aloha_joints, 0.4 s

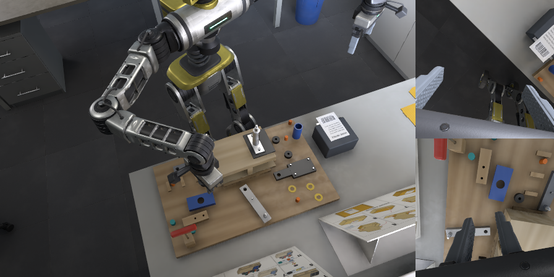R joints 96 62 -92 90 -89 94 116, 470 -363 235, -1 -3 -100, -100 -4 1, 30. L joints 134 63 -127 97 108 -90 37, 431 363 310, 1 0 -100, 17 -99 0, 110. Torso joints 441. Base. Camera 833 -533 1109, -47 27 -84, 62 78 -10
[2.335, 1.104, -2.223, 1.694, 1.889, -1.576, 0.654, 1.00, 1.668, 1.077, -1.610, 1.570, -1.551, 1.638, 2.023, 0.27, 0.441, 0.000, 0.000, 0.000]

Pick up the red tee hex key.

[2.341, 1.101, -2.220, 1.689, 1.894, -1.586, 0.652, 1.00, 1.672, 1.050, -1.694, 1.179, -1.522, 1.567, 1.943, 0.27, 0.437, 0.000, 0.000, 0.000]
